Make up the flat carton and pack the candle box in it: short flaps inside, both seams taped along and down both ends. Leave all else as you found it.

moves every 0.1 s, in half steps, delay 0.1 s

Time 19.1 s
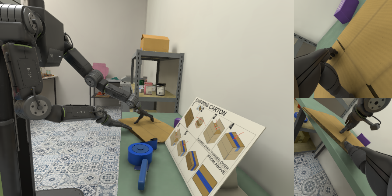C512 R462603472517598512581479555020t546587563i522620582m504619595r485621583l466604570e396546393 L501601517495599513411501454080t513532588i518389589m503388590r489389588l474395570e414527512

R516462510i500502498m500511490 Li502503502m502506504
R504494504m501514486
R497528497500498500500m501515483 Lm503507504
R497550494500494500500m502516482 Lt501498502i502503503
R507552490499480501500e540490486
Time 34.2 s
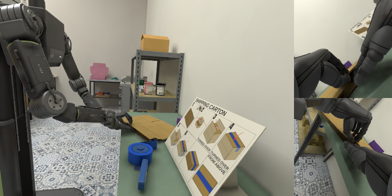C512 R468609472511599513563483576026t546587563i522621581m504630584r485622581l467603572e412542390 L479593492577563493437577506001t514473604i517459605m504459604r490463602l476460592e379540529

Lt499479492
Rm501492508
Rm501491509
R497504497 L499494499500488500500
R497506497497500503500 L500488497500470497500
R497508497m500490509 L497470500500464497500
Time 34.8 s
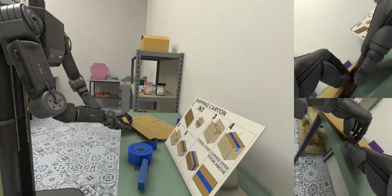C512 R468609472511598513563483576026t546587563i522621581m505630585r485622582l467603572e412542390 L479593492577564493436577505001t513473604i517459605m504459604r490463602l476460592e379540528

L494448506501470493500
Rm500490510 L485422518503478489500
L476396533503484483500
R494506500496506501500m499491509 L465382550501486479500
R490506504496514501500m498490510r500499501 L456378564504486476500
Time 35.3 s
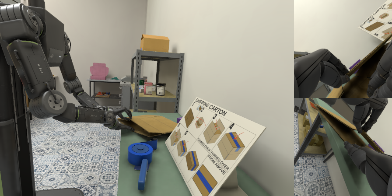C512 R468609472511598513563482576026t546587563i523621581m506630584r485622581l467603572e412542390 L478582494580559509441581494000t511472604i517459605m504459604r490462602l476460592e371543525

R486506509497522503500m497489511 L445386578504484476500e430478554
R486506509497526503500m496489511 L440398589504482476500
R484506510497528503500 L433414599504478482500
R487506510496528504500m496489511 L428428606504476487500t503481493m500503498
R489506509496526504500 L424446614503474494500
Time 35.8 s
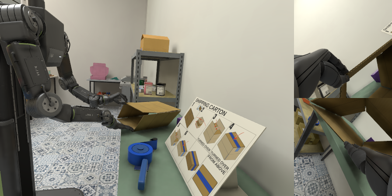C512 R466609475513598512571482568026t546587563i522621581m506630584r485622582l467603572e405544395 L468560509587546519455589490000t511471604i517459605m504459604r490462602l476460592e357538536

R490506507496522504500m496488512 L420464618500474497500
R493508501497516503500m495488512 L419484619501472499500
R496508499 L419504619500472500500
Rm495488512 L420524618501472499500
L423542615500472500500
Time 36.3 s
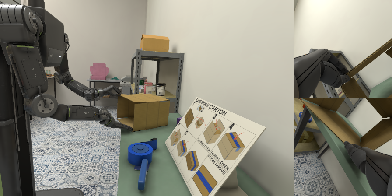C512 R464609477514598510579482558026t546587563i522621581m505630585r485622582l467603572e398546401 L452553533583544534459590483000t511471604i517460605m504459604r490462602l476460592e343529547

Rm495488512 L433552599500474500500
L447552577501478501500t505481493m500504498
L465544550
Rm495487512 L480536526
L499514496500498500500
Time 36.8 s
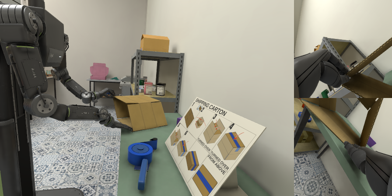C512 R464609477515598510579482558026t546587563i522621581m504629585r485622582l467603572e397546401 L439562552577543546463590477000t511471604i517460605m504458604r490463602l476460592e337524549

Rm496486512 L518488467499506501500
Rm496487511 L536466443499512501500
Rm497489510 L549456428499516501500t506481493
Rm497488510 L556458418500518500500
L559464412500520500500
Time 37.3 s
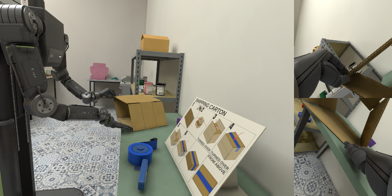C512 R464609477515598510579482558025t546587563i522621581m502629586r485621582l467603572e397546402 L442560547579543543462590478000t511472604i517460605m504458604r490463602l476460592e339525548

R501500493m498488511 L558474413500520500500t506480492i499511494r500499500
R500486494 L552482422499518501500e534522486
R497468483496494504500 L539490443500514503500
R489450466497482503500 Li497509495r500501499
R487442453497464503500m499493506 L508498483
